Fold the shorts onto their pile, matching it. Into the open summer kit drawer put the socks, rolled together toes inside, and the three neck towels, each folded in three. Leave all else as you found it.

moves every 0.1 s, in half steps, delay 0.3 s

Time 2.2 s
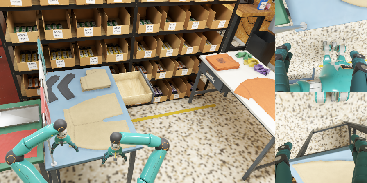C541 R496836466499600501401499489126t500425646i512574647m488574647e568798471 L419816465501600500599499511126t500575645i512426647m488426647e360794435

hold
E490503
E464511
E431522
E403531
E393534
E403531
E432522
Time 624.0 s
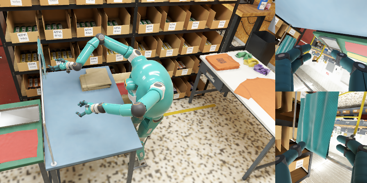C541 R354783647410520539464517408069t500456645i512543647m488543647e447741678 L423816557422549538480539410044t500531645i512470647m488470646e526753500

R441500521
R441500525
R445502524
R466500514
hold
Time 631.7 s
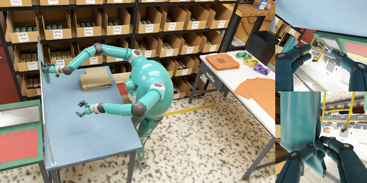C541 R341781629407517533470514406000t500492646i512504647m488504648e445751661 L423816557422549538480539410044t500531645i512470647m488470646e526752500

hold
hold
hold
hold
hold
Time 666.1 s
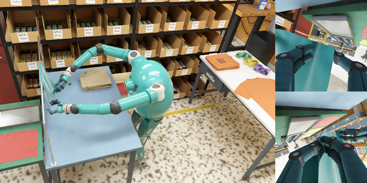C541 R367822612459536416580470447000t500495646i512507647m488505647e444776707 L369823564412532535473527408032t500525645i512476647m488475646e491782532

Lt500496500i500505500m500504500
Lt500496500i500505500m500504500
Lt500496500i500505500m500504500
Lt500496500i500505500m500504500
Lt500496500i500505500m500504500
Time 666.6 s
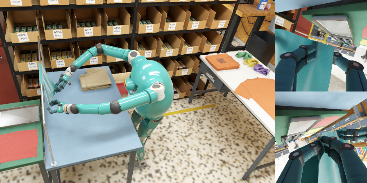C541 R367822612459536416580470447000t500495646i512507647m488505647e444776707 L369823564412532535473527408019t500518645i512483647m488481646e491782532

Lt500496500i500505500m500504500
Lt500496500i500505500m500504500
Lt500496500i500506500m500505500
Lt500496500i500506500
Lt500496500i500506500m500505500
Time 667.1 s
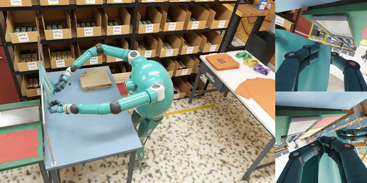C541 R367822612459536416580470447000t500496646i512507647m488505647e444776707 L369823564412532535473527408007t500513645i512490647m488487646e491782532

Lt500496500i500506499m500505500
Lt500495500i500506499m500505500
Lt500499500m500506500
Lt500499499i500504498m500507499
Li500504498m500508499
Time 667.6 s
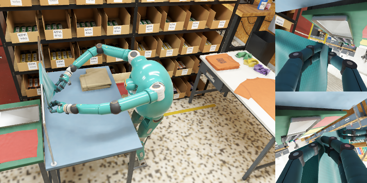C541 R367822612459536416580470447000t500496646i512507647m488505647e444776707 L369823564412532535473527408000t500509647i512494648m488491648e491782532

Lt500490496i500509496m500507496
L502500500t500480490i500516492m500513492
R504498502 L514498504500500498500t500471484i500523488m500520488
R509496505502500498500 L527496507503500494500t500471483i500525486m500521488
R511494507502500496500 L535494508503498494500
R511494507502500496500 L535494508503498494500
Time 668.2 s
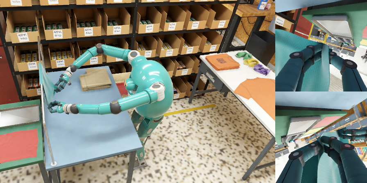C541 R367822612459536416580470447000t500496646i512507647m488505647e444776707 L369823565412532535473527408000t500510646i512495648m488494647e491781531

R511498507502500496500 L535496508501500494500
R511496505502500496500 L535496510501500492500
R511496507 L535494510503500492500
R513494508500500496500 L535494508503500494500
R513496508500500496500 L535496508503500494500
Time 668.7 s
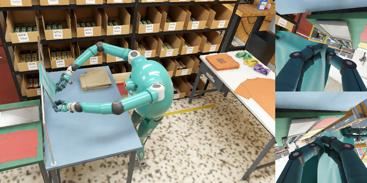C541 R369821614460539417579469447000t500496646i512507647m488505647e445773709 L377822567413536535475530408000t500509646i512495648m488495647e495775524

R511494505502500496500 L535494508501498494500
R511496505502500496500 L535494508501498494500
R511494505502500496500 L533494508503500494500
R507498505 L522498505
L508498503500500498500
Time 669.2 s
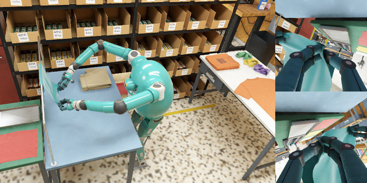C541 R373820615461541418578467446000t500496646i512507647m488505647e447768711 L388820570416540535478533408000t500507645i512495648m488496646e500766519

L500502500
hold
hold
hold
hold
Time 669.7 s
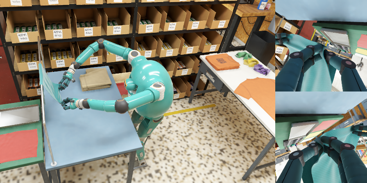C541 R374820616462543418577466446000t500496646i512507647m488505647e447767712 L392819571417542536478534409000t500507645i512495648m488496646e501764518

hold
hold
hold
hold
hold
hold
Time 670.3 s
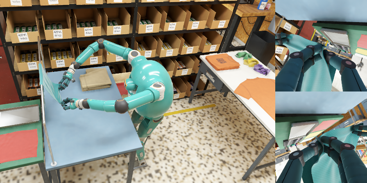C541 R374819616462542418577466446000t500496646i512507647m488505647e447767712 L392820571417542536478534409000t500507645i512495648m488496646e501764518

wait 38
Le502506498
Le505516495
Le505520493
Le505522491
L500500500e505524491
Le505526491
L500498500e507528491
